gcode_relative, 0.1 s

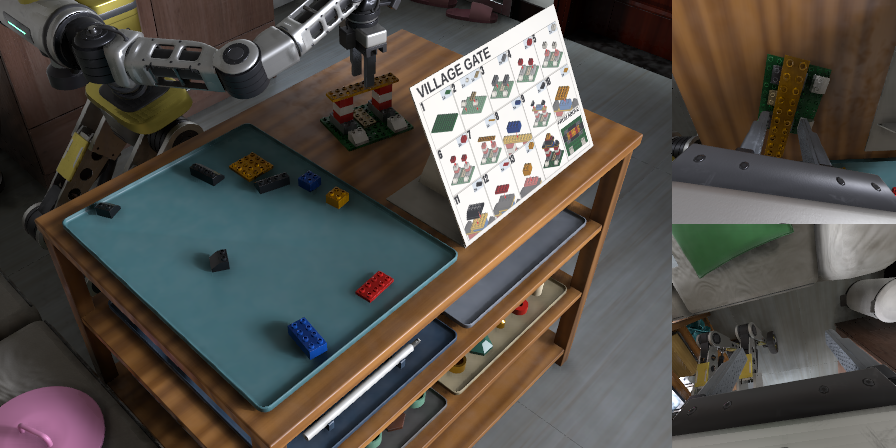R 281 -371 888, 0 0 -100, 0 -100 0, 110. L -358 525 896, -2 1 -100, 27 96 0, 41. Base. Camera 606 1448 1691, -51 -54 -67, -71 70 -2

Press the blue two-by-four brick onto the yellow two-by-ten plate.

T2 G91 G1 X13.9 Y10.6 Z7.5 A0.8 B1.1 C-2.7 S40.7
